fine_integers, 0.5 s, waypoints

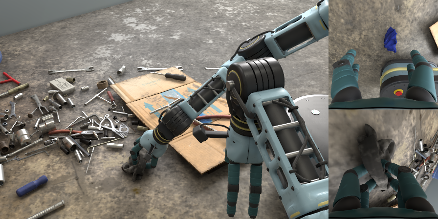R 630 -141 23, 58 -12 -81, 79 -18 59, 1, tips 19 -18 129, 19 -1 130, -19 7 133, -19 -8 133. L 360 200 306, 0 0 -100, 0 -100 0, 112, tips 19 66 131, 19 -66 131, -19 -66 131, -19 66 131. Camera 441 682 813, 10 -81 -58, -99 -11 -2
62955,-14085,2278,20338,16260,5364,69,1851,-1820,12929,1857,-131,12986,-1857,710,13255,-1857,-794,13272,35987,20006,30557,-31413,-5,24,11170,1857,6606,13107,1857,-6603,13107,-1857,-6603,13107,-1857,6609,13104

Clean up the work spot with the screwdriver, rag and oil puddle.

62783,-14869,1904,20309,16243,5232,0,1900,119,12027,1857,-3027,10702,-1857,-2931,10597,-1857,2944,10603,36001,20006,30542,-31403,-6,19,11170,1857,6606,13107,1857,-6603,13107,-1857,-6603,13107,-1857,6609,13104
